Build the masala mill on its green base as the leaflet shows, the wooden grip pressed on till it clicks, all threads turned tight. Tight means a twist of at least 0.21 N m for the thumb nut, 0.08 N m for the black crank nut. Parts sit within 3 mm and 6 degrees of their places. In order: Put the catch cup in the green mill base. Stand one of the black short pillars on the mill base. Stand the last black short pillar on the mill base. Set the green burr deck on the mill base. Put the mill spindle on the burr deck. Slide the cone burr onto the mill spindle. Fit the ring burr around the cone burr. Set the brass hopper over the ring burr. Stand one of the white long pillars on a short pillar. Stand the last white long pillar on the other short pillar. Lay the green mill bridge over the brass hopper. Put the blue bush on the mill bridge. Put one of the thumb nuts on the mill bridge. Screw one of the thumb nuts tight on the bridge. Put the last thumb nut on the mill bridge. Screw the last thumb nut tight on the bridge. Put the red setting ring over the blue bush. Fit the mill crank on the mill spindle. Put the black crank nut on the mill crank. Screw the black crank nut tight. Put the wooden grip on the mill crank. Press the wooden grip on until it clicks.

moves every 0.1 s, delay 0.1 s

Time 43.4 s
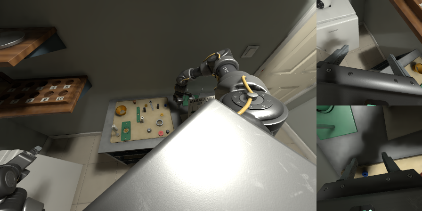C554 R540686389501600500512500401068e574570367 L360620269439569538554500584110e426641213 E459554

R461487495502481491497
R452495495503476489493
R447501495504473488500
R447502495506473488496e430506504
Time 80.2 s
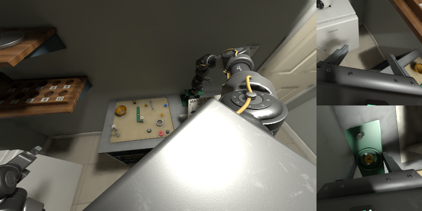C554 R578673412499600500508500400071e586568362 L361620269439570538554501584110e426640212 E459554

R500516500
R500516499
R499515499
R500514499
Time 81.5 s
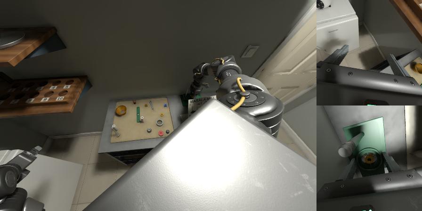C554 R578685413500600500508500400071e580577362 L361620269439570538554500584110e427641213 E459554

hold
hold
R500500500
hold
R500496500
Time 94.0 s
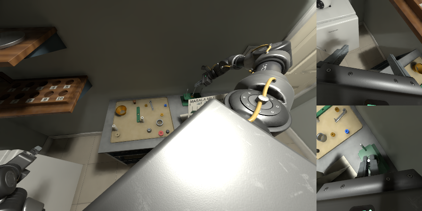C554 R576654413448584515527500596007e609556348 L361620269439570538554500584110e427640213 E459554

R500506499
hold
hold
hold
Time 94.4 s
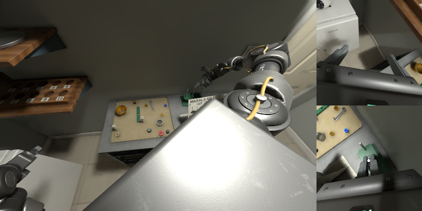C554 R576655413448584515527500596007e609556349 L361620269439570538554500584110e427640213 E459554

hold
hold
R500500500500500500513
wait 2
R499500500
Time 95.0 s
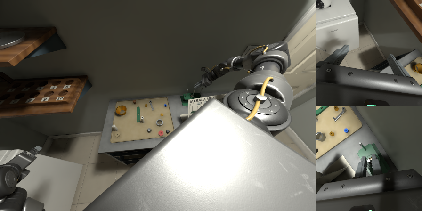C554 R577655413447584515527500596020e609556349 L361620269439570538554500584110e427640213 E459554

R502498499
R506493498
R514485494
R521475489500501500500
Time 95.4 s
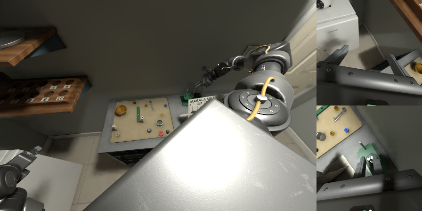C554 R580651412448584515527500596020e611555347 L361620269439570538554500584110e427640213 E459554

R519467481500503500503
R505464471499506499500e534489461
R485470465499508498503
R468479465499509498500
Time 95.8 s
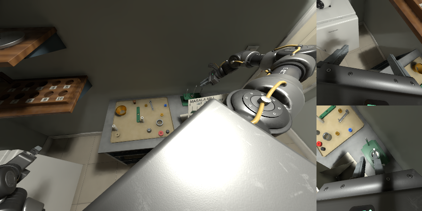C554 R581640402450585518534500594026e623551333 L360619269439569538554500584110e426640213 E459554

R456487467499509498503
R452492469499509498500
R451496470499509499500e504503495
R451499470499509499500e499504501
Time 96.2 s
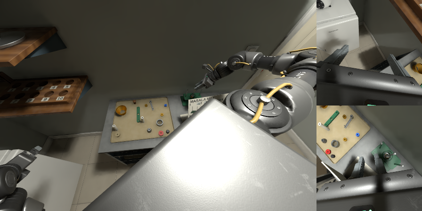C554 R564636390455586524546499589029e627551326 L361620269439570538554500584110e427640213 E459554

R452503469498509499505e494504510
R452507468498509498500
R453512470499510498503
R453517470499510498500
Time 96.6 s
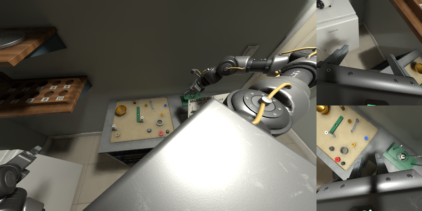C554 R545639378461588528557499582037e623552333 L361619269439569538554500584110e426640213 E459554

R454520471498510499503
R456523472498510499500
R457526472498510499503
R458528472499510499500e441516547
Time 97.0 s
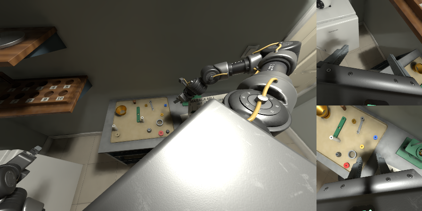C554 R527648367466589531568500573043e607555350 L361619269439570538554500584110e426640213 E459554

R460529473499509498500e432518545
R460530474499509498500
R461532474498510498505
R461534474498510499500
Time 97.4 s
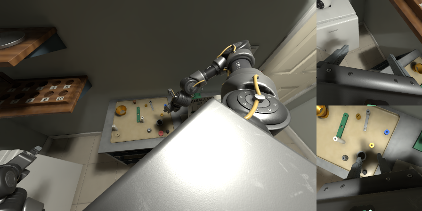C554 R512660356473590533577500564048e578564366 L361620269439570538554500584110e427640213 E459554

R461535475498510499503
R462536475498509499500
R463536476498509499503e417530496
R464537475498509499500e423532487
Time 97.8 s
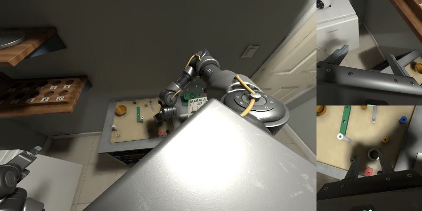C554 R496674346478592534584500554054e545577369 L361620269439570538554500584110e427640213 E459554

R465536476498509499500e434533480
R467533477498509499500e447532478
R473527481499508499500e460527480
R482518487499505499500
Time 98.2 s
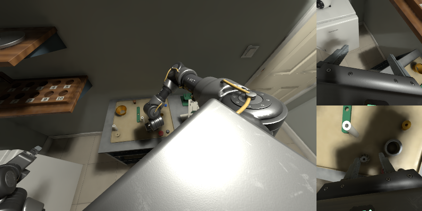C554 R484687338484593534590500543054e523589362 L361620269439570538554500584110e427640213 E459554

R490511493499503500503
hold
hold
hold
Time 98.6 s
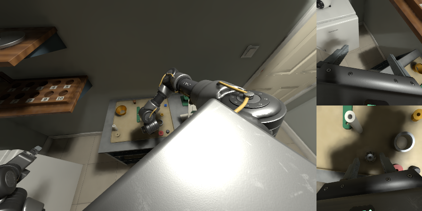C554 R481690336485593534591500541057e519592360 L361620269439570538554500584110e427640213 E459554

hold
hold
hold
hold
hold
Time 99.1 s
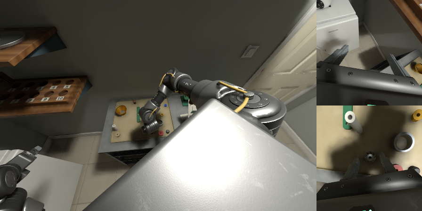C554 R481690336484593534591500541057e520592360 L361620269439570538554500584110e427641213 E459554

hold
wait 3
R501502499
R501506499
R501511499
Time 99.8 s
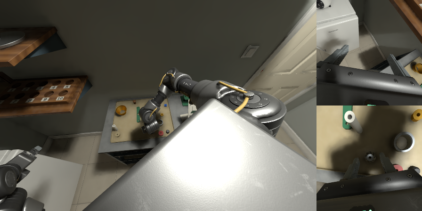C554 R481691336484593534591500541057e520592360 L361620269439570538554500584110e427640213 E459554

R500514500501499500500
R501516500
R500516499500500500500
R500513500
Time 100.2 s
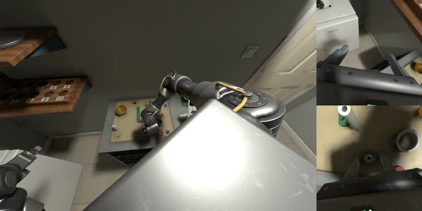C554 R481697336484593535591500542057e520595358 L361620269439570538554500584110e427640213 E459554

R500509500
hold
hold
R500500499
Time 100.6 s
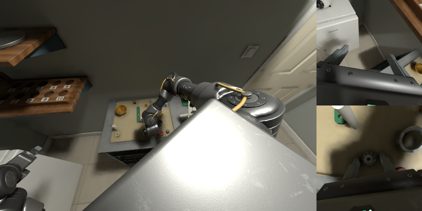C554 R481700336484593534591500541057e521596357 L361620269439570538554500584110e427640213 E459554

R500500500500500500467
hold
hold
hold
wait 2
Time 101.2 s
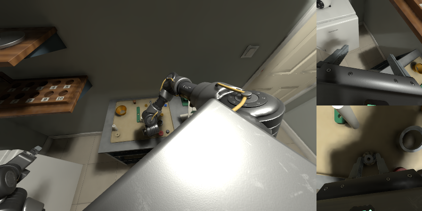C554 R481700336484593534591500541036e521596357 L361620269439570538554500584110e427640213 E459554

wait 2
R501494500
R502486502
R508476509500501500500
R516471518500503500500
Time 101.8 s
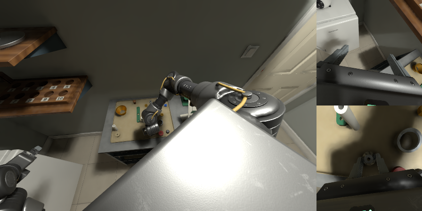C554 R482695337485593534591500541036e522594359 L361620269439570538554500584110e427640213 E459554

R525471530500505500500e528472520
R533476537500506500500e538471519
R536479541500506500500e546471517
R536480541500507500500e549472514
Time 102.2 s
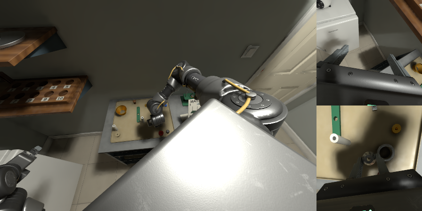C554 R494685350487593535594500534036e537583367 L361620269439570538554500584110e427640213 E459554

R536479542500507500500e551471511
R536479541500507500500e551472507
R536479540500506500500e549472503
R537478539501506500500
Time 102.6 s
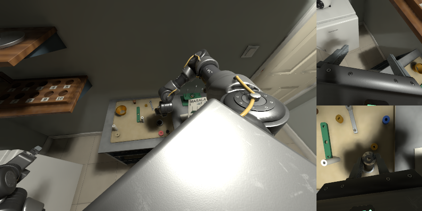C554 R508677367491593536597500525036e557571370 L361620269439570538554500584110e427640213 E459554

R539478538501507500500
R540477537501507500500
R541477535500507500500
R542477532500507500500
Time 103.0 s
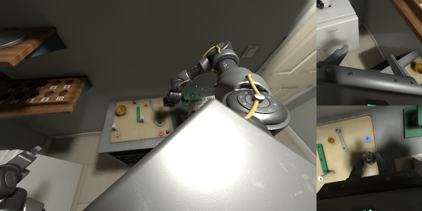C554 R524668381494593537599500516036e576562367 L361620269439570538554500584110e427641213 E459554

R544476530500507500500
R545475528501507500500
R546475525500506499500
R548475523500506499500
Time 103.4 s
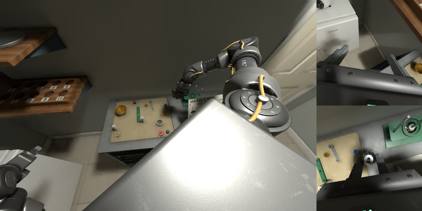C554 R542659392497593537600500507036e594556360 L361620269439570538554500584110e427640213 E459554

R549474521500507500500
R549475518501507500500
R549475517501507500500
R549475517500507500500
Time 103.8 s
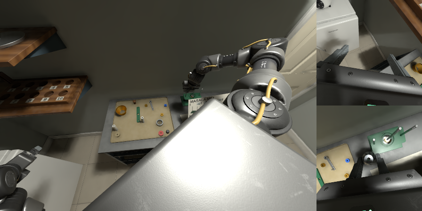C554 R561649400500593538600500498036e608553349 L361620269439570538554500584110e426641213 E459554

R547479516500506500500
R541485514500505500500
R527497509500504499500
R512507505
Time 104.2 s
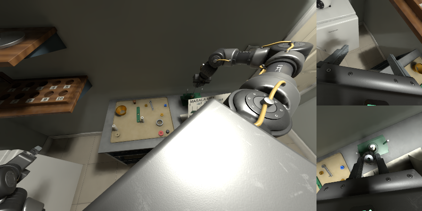C554 R577643406503593537600500491036e616552342 L360619269439569538554500584110e426641213 E459554

R502508502
hold
hold
hold
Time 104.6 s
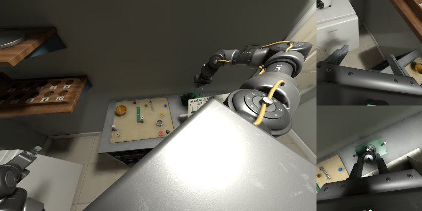C554 R578645406504593537600500490036e615552343 L361620269439570538554500584110e427640213 E459554

hold
hold
R500500504
R500500508
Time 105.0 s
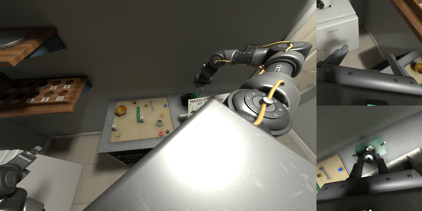C554 R578645407504593537600500490036e615552343 L361620269439570538554500584110e426640213 E459554

R501501514
R501502516
R501505512
R500508505
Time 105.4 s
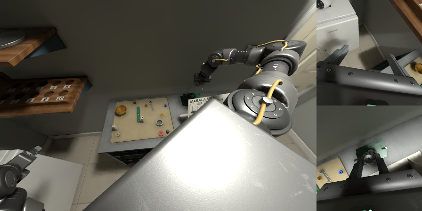C554 R578646412504593537600500490036e612553346 L361620269439570538554500584110e427640213 E459554

R500509500
R500508499
R500510499
R500513500
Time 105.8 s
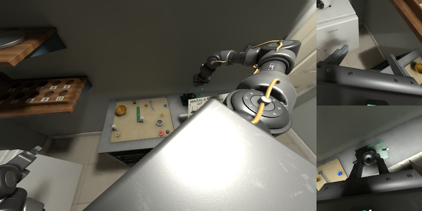C554 R578650412504593537600500490036e611553347 L361620269439570538554500584110e427640213 E459554

R500517500
R499518500
R500518499
R500518499
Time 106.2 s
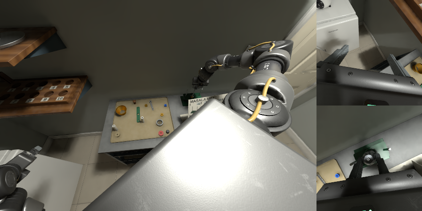C554 R578658412504593537600500490035e608555349 L361620269439570538554500584110e427640213 E459554

R500518500
R500518500
R500518499
R500518499
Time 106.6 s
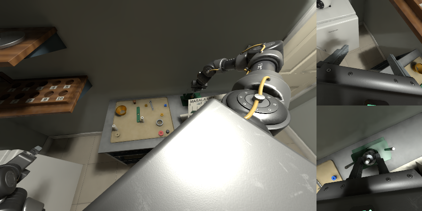C554 R578665412504593537600500490035e605557352 L361620269439570538554500584110e427640213 E459554

R500518499
R499518500
R500518500
R500518499
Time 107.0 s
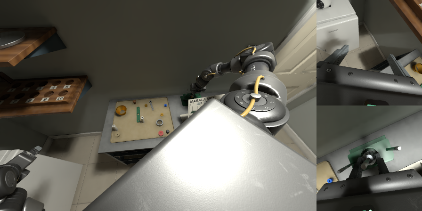C554 R578674413504593537600500490035e601560355 L361620269439570538554500584110e427641213 E459554

R501518499
R500517499
R500513499
R499508500
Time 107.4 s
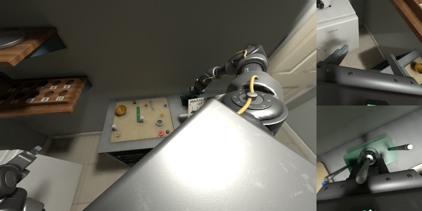C554 R578680412504593537600500490035e598564356 L361620269439570538554500584110e427640213 E459554

R500504500
hold
R500500499
hold
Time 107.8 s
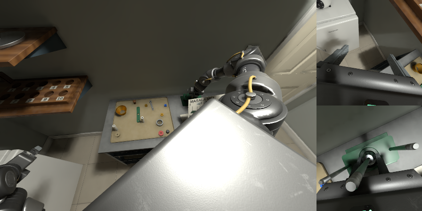C554 R578680413504593538600500490035e597565357 L361620269439570538554500584110e427640213 E459554

hold
hold
R500500500500500500513
hold
hold
